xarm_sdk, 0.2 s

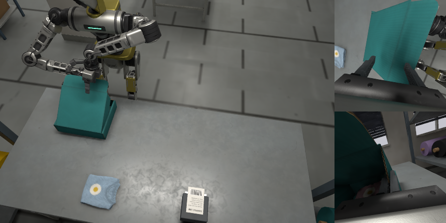R 413 -144 131, 99 -9 10, -9 -100 -4, 3. L 395 29 241, 22 -22 -95, -97 -1 -23, 80. Base. Camera 1109 529 1207, -53 -7 -84, -13 99 0
right.set_servo_cartesian([412.9, -144.4, 130.7, -23.1, -83.7, -162.0])
right.set_gripper_position(23)
left.set_servo_cartesian([395.3, 28.9, 240.8, -166.5, -12.2, -92.6])
left.set_gripper_position(618)
base.move(0.0, 0.0, 0.0)

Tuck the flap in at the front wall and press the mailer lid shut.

right.set_servo_cartesian([412.6, -143.9, 132.2, -29.1, -83.8, -155.8])
right.set_gripper_position(36)
left.set_servo_cartesian([396.5, 29.4, 224.7, -165.9, -12.2, -92.6])
left.set_gripper_position(617)
